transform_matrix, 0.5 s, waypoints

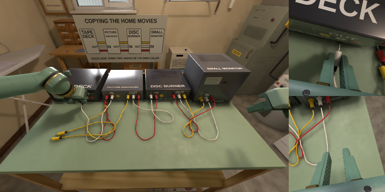R 427 -378 174, 45 -1 -89, 0 -100 1, 22. L 595 324 49, 43 0 -90, 0 -100 0, 11. Base. Head 0 41. Camera 179 0 452, 75 0 -66, 0 -100 0
right matrix: 0.895 0.002 0.446 0.427 0.008 -1.000 -0.011 -0.378 0.446 0.013 -0.895 0.174; gripper: 0.022
left matrix: 0.904 0.002 0.428 0.595 0.003 -1.000 0.000 0.324 0.428 0.001 -0.904 0.049; gripper: 0.011
base: 0.000 0.000 0.000
head: 0.000 0.722

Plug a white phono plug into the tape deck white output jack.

right matrix: 0.895 0.002 0.447 0.427 0.007 -1.000 -0.011 -0.378 0.446 0.013 -0.895 0.174
left matrix: 0.897 -0.006 0.442 0.606 -0.005 -1.000 -0.003 0.324 0.442 0.001 -0.897 0.047; gripper: 0.000
